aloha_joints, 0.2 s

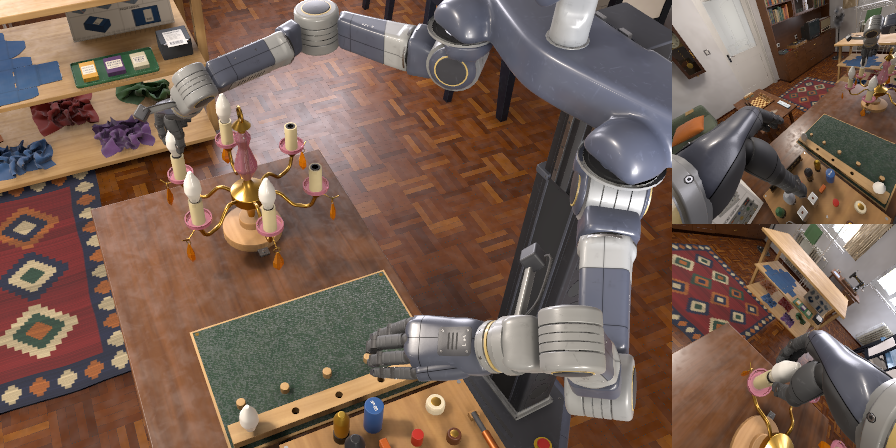R joints 48 88 -90 60 50 -90 93, 596 -481 241, 2 -2 -100, 16 -99 2, 26, tips 14 25 124, 24 66 125, 6 66 125, -10 41 57, -22 42 51. L joints 50 70 -19 79 84 -111 -6, 486 309 432, -7 -41 -91, -85 50 -16, 96, tips 15 12 123, 21 -106 124, 4 -106 125, -13 -107 122, -28 -104 102. Torso joints 648. Base. Camera 830 738 1217, -32 -62 -72, -89 45 0
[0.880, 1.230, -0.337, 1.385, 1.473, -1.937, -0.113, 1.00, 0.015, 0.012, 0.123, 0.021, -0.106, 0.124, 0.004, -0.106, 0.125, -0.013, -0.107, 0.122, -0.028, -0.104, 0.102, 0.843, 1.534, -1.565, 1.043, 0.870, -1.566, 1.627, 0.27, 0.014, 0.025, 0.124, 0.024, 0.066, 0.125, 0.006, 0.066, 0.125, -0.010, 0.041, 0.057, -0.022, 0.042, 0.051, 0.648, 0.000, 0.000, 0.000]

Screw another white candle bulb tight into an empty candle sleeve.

[0.880, 1.231, -0.336, 1.386, 1.474, -1.938, -0.111, 1.00, 0.015, 0.012, 0.123, 0.021, -0.106, 0.124, 0.004, -0.106, 0.125, -0.013, -0.107, 0.122, -0.028, -0.104, 0.102, 0.683, 1.537, -1.547, 0.793, 0.888, -1.733, 1.847, 0.12, 0.016, 0.034, 0.122, 0.024, 0.062, 0.124, 0.006, 0.063, 0.124, -0.010, 0.042, 0.056, -0.021, 0.041, 0.052, 0.648, 0.000, 0.000, 0.000]
